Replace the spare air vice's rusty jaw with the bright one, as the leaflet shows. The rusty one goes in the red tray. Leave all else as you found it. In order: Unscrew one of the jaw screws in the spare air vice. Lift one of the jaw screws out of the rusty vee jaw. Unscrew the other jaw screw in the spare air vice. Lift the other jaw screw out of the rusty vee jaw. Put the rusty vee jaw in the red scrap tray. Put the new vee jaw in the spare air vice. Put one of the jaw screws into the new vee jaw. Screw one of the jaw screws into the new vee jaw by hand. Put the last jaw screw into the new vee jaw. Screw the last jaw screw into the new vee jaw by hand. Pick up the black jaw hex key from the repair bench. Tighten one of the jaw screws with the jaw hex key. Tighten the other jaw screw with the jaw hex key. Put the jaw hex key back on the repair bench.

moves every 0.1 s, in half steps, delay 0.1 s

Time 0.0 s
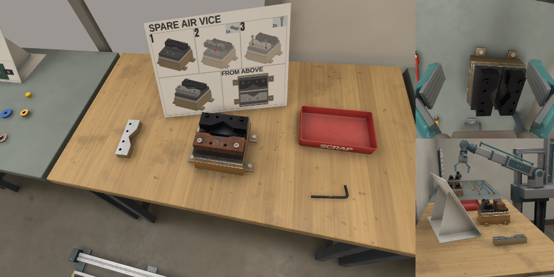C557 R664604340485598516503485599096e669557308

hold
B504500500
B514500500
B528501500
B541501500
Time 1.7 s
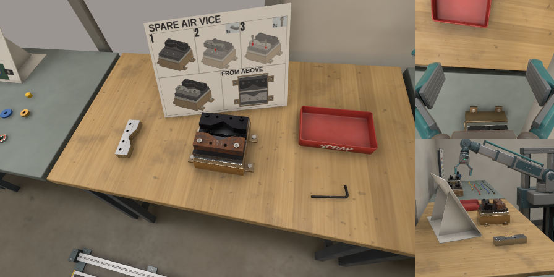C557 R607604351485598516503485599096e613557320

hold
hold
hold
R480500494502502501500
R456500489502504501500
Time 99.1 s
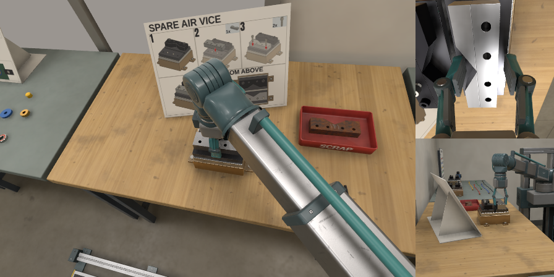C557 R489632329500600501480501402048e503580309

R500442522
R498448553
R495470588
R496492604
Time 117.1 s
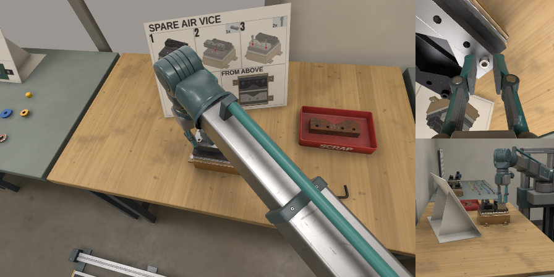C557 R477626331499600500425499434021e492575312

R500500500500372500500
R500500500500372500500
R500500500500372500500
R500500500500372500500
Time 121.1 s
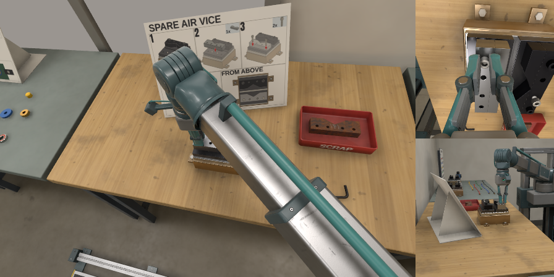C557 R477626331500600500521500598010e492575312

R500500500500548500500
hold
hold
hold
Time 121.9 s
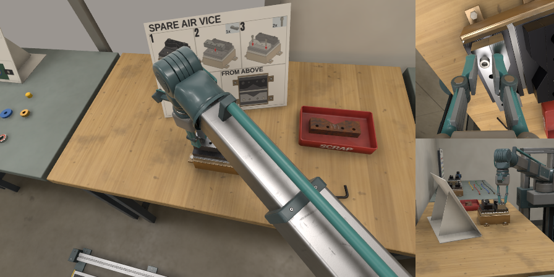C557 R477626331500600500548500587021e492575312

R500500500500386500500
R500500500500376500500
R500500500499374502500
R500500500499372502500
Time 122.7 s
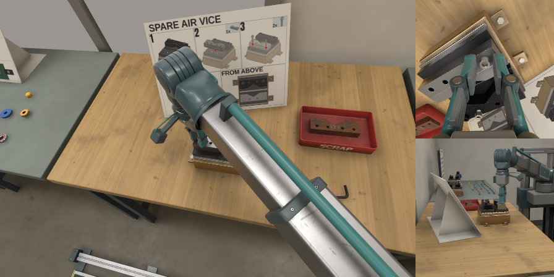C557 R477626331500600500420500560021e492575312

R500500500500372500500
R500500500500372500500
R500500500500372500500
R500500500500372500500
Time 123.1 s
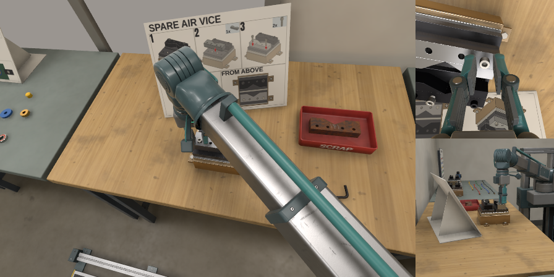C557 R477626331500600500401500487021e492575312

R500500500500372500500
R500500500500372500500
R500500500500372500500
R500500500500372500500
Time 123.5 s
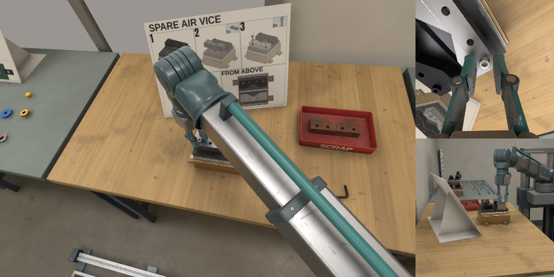C557 R477626331500600500439500421021e492575312

R500500500500372500500
R500500500500372500500
R500500500500372500500
R500500500500372500500
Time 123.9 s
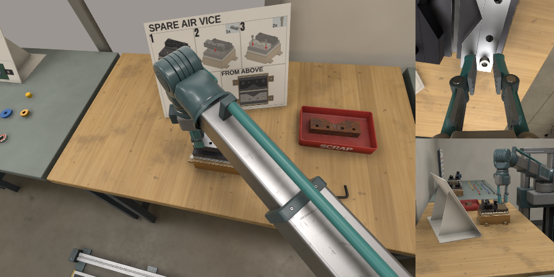C557 R477626331500600499521499402021e492575312

R500500500500372500500
R500500500500372500500
R500500500500372500500
R500500500500372500500
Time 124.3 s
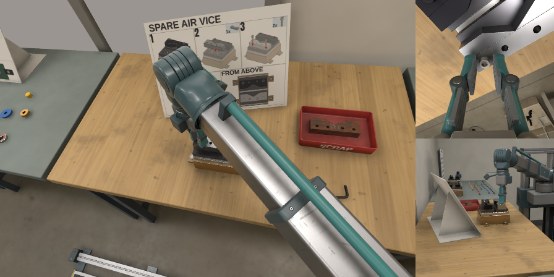C557 R477626331500600500578499437021e492575312

R500500500500372500500
R500500500500380500479
R500500500500418500500
R500500500500470500500
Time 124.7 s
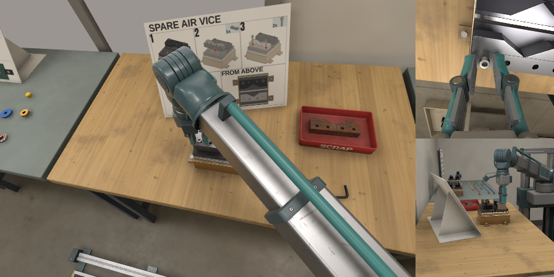C557 R477626331501600500600499507019e491575312

R500500500500538500500
R500500500500592500500
R500500500500624500500
R500500500502634501500
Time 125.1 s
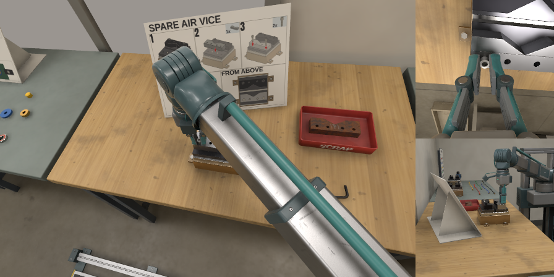C557 R477626331501600500599499483011e491575312

R500500500502636501500
R500500500500636500500
R500500500500636500500
R500500500500636500500
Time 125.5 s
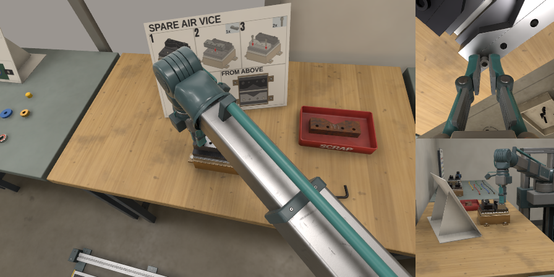C557 R477626331500600500555500416010e492575312

R500500500500636500500
R500500500500636500500
R500500500500636500500
R500500500500636500500
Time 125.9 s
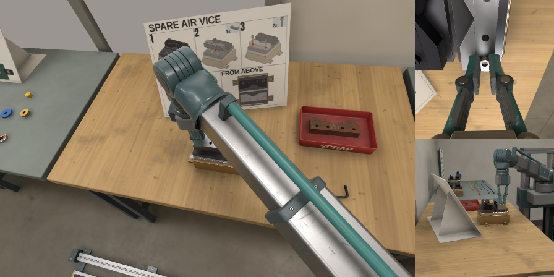C557 R477626331500600500475500403010e492575312

R500502500500638500500
R500502500500638500500
R500502500500636500500
R500502500500636500500
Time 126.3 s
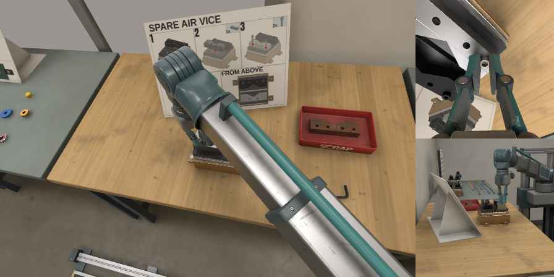C557 R477626331500600500412500453010e492575312

R500500500500636500500
R500500500500636500500
R500500500500636500500
R500500500500636500500
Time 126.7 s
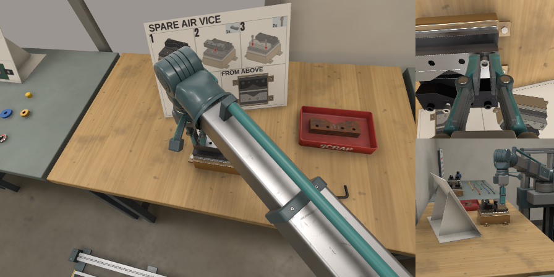C557 R477626331500600500405500533010e492575312

R500500500500638500500
R500500500500636500500
R500500500500636500500
R500502500500636500500
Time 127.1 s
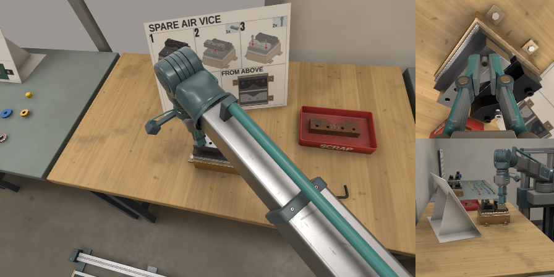C557 R477626331500600500460500592010e492575312

R500502500500638500500
R500502500500630500500
R500500500500590500500
R500500500500546500500
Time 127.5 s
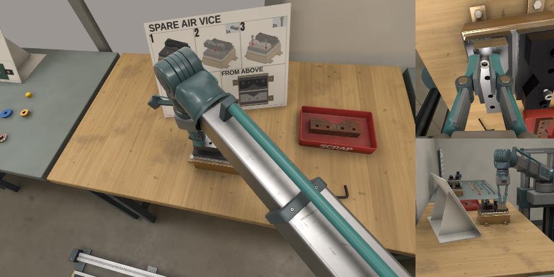C557 R477627331500600500538500592010e492575312

hold
hold
hold
R500500500500504500510
R500500500500498500500
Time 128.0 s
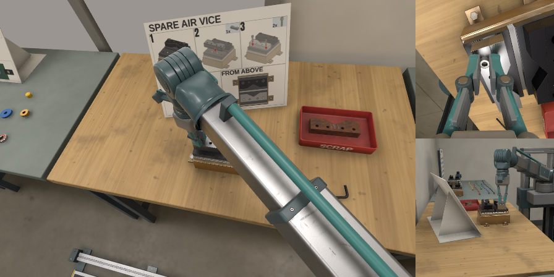C557 R477627331500600500549500587010e492575312

R500500500500462500500
R500502500500418500500
R500502500500386500500
R500500500500376500500
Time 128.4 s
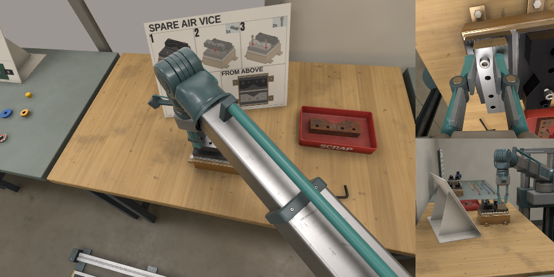C557 R477627331500600500523500597021e492575312

R500500500500374500500
R500500500500372500500
R500500500500372500500
R500500500500372500500
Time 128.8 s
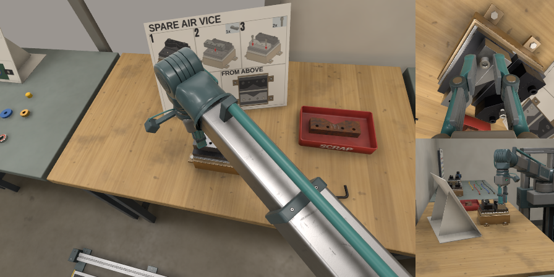C557 R477627331500600500449500586021e492575312

R500500500500372500500
R500500500500372500500
R500500500500372500500
R500500500500372500500
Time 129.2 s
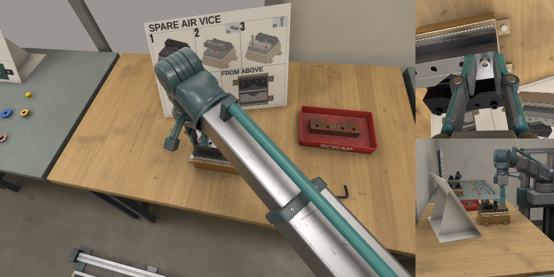C557 R477627331500600500403500525021e492575312

R500500500500372500500
R500500500500372500500
R500500500500372500500
R500500500500372500500
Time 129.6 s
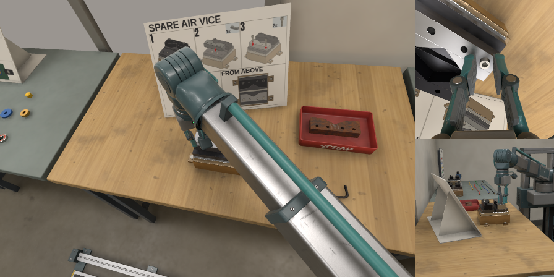C557 R477627331500600500413499450021e492575312

R500500500500372500500
R500500500500372500500
R500500500500372500500
R500500500500372500500
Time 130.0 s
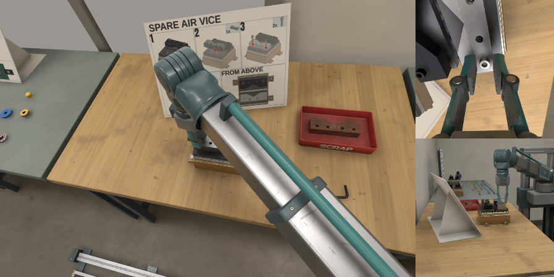C557 R477627331500600499473499404021e492575312

R500500500500372500500
R500500500500372500500
R500500500500372500500
R500500500500372500500
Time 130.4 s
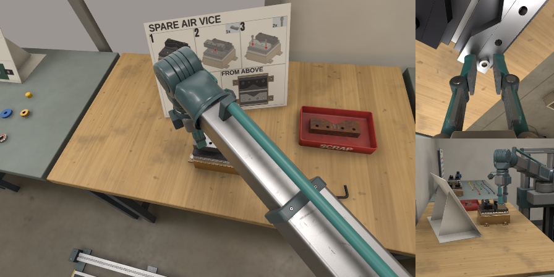C557 R477627331500600499548499413021e492575312

R500500500500372500500
R500500500500372500500
R500500500500372500500
R500500500500380500479
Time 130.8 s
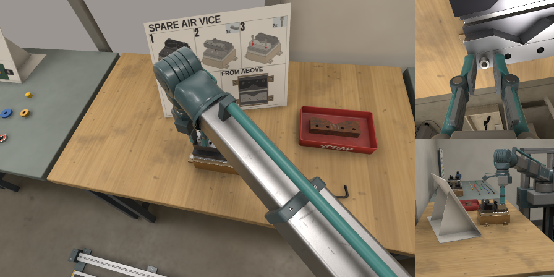C557 R477627331501600500596499472021e491575312

R500500500500418500500
R500500500500470500500
R500500500500538500500
R500500500500592500500
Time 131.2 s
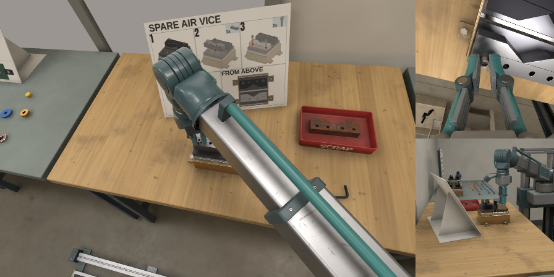C557 R477627331501600500599499514011e491575312

R500500500502624501500
R500500500502634501500
R500500500500636500500
R500500500500636500500
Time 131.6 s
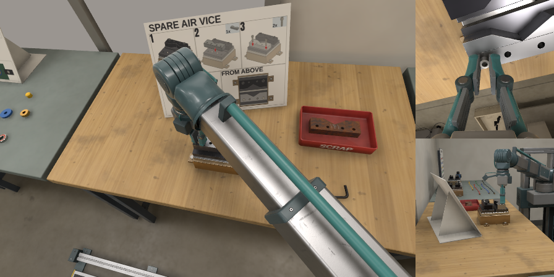C557 R477627331500600500584500445010e492575312

R500500500500636500500
R500500500500636500500
R500500500500636500500
R500500500500636500500
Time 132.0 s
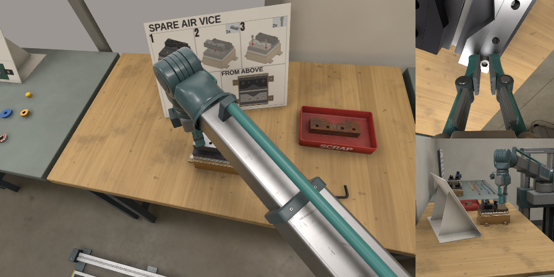C557 R477627331500600500516500401010e492575312

R500500500500636500500
R500500500500636500500
R500500500500638500500
R500500500500638500500
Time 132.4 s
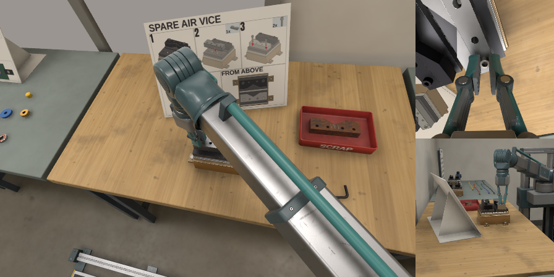C557 R477627331500600500439500421010e492575312

R500500500500636500500
R500500500500636500500
R500500500500636500500
R500500500500636500500
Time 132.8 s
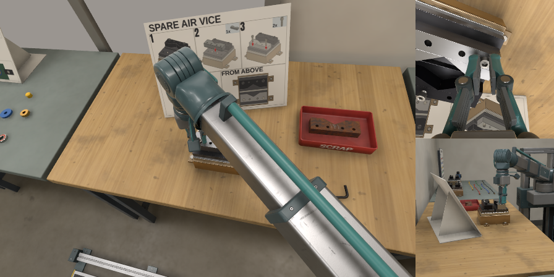C557 R477627331500600500400500492010e492575312

R500500500500636500500
R500500500500636500500
R500500500500638500500
R500500500500638500500
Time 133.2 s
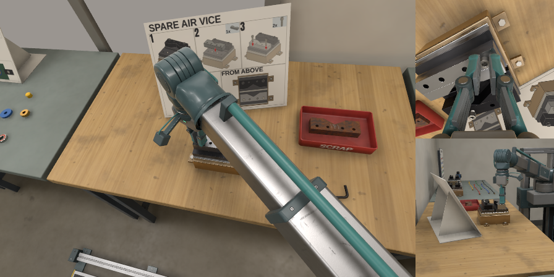C557 R477627331500600500427500568010e492575312

R500500500500636500500
R500500500500636500500
R500502500500638500500
R500500500500458500500
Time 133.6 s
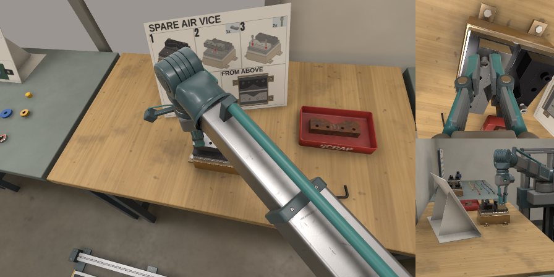C557 R477627331500600500499500600012e492575312

hold
hold
hold
hold
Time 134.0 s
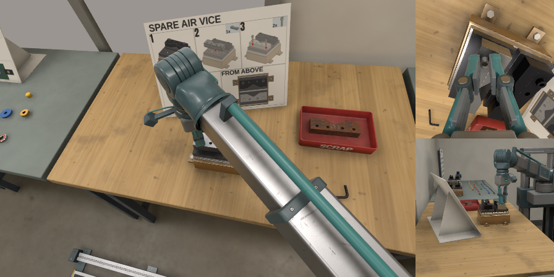C557 R477627331500600500473500596011e492575312

R500500500500500500510
hold
hold
hold
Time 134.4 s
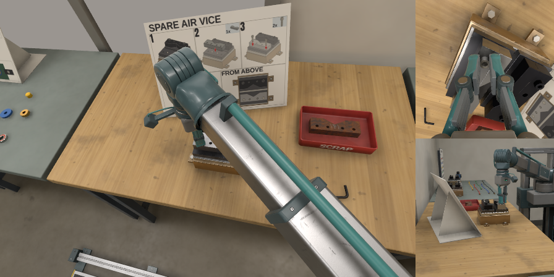C557 R477627331500600500471500596014e492575312

hold
hold
R502492501500496500500
R503476504500486500500
R511470510500464500500
